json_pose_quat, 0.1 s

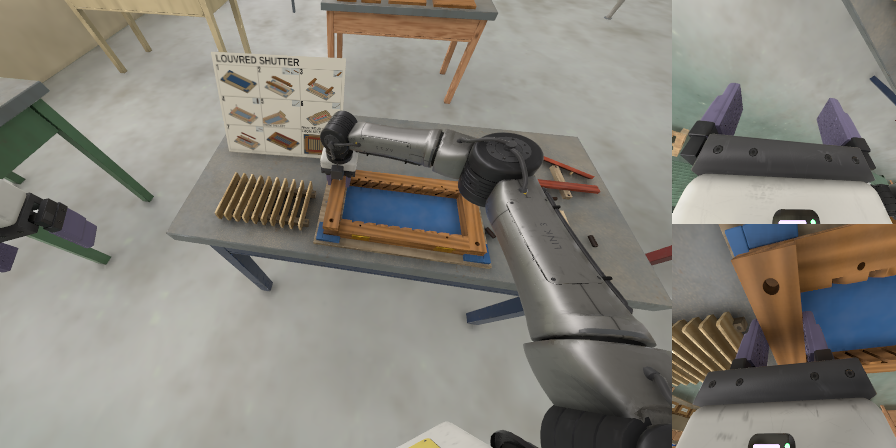R 649 -197 64, 5 -3 -100, -50 -87 0, 43. L 500 323 290, 0 0 -100, 0 -100 0, 94. Base. Head -21 60. Camera 222 -24 586, 47 -18 -87, -36 -93 0
{"right": {"position": [0.649, -0.197, 0.064], "rotation": [0.007, 0.965, -0.260, 0.028], "gripper": 0.043}, "left": {"position": [0.500, 0.323, 0.290], "rotation": [0.000, 1.000, 0.001, -0.001], "gripper": 0.094}, "base": [0.000, 0.000, 0.000], "head": [-0.364, 1.046]}

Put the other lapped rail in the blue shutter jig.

{"right": {"position": [0.649, -0.196, 0.060], "rotation": [0.007, 0.965, -0.260, 0.027], "gripper": 0.032}, "left": {"position": [0.501, 0.323, 0.290]}, "head": [-0.363, 1.046]}
